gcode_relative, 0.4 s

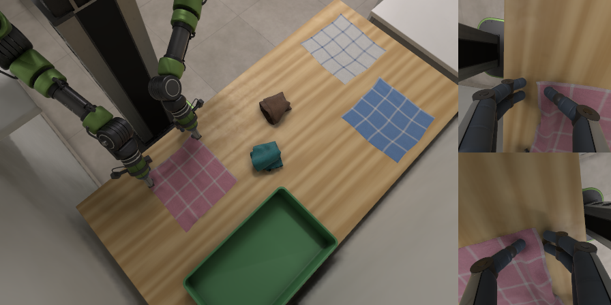R 301 -204 797, 0 0 -100, -98 20 0, 28, tips 0 -23 145, 12 22 146, -12 22 147. L 275 8 809, -6 0 -100, 100 6 -6, 28, tips 0 24 145, 12 -22 146, -12 -22 146. Base. Camera 675 -167 1750, -24 23 -94, 68 74 1

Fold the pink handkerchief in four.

T1 G91 G1 X0.0 Y0.0 Z0.0 A0.0 B0.0 C0.0 S30.3
T2 G91 G1 X5.2 Y-6.4 Z-7.5 A0.0 B-2.1 C0.1 S28.7
